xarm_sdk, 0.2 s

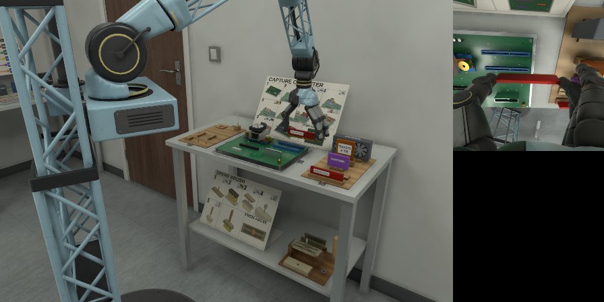R 769 182 113, 0 -1 -100, 45 -89 1, 116, tips 0 -71 176, 30 95 177, 0 68 178, -30 96 176. Base. Camera -48 -911 570, 37 85 -38, 91 -41 -2
arm.set_servo_cartesian([769.1, 181.8, 113.0, 179.2, 0.2, 26.8])
arm.set_gripper_position(646)
arm.move_thumb(0.0, -71.3, 175.9)
arm.move_index(30.3, 94.7, 176.6)
arm.move_middle(0.0, 67.8, 178.3)
arm.move_ring(-30.3, 95.7, 175.7)
base.move(0.0, 0.0, 0.0)

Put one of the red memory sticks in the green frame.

arm.set_servo_cartesian([770.0, 235.3, 90.8, 179.3, 0.0, 27.0])
arm.set_gripper_position(561)
arm.move_thumb(0.0, -36.4, 175.2)
arm.move_index(30.3, 94.6, 176.7)
arm.move_middle(0.0, 16.1, 171.5)
arm.move_ring(-30.3, 95.2, 175.9)
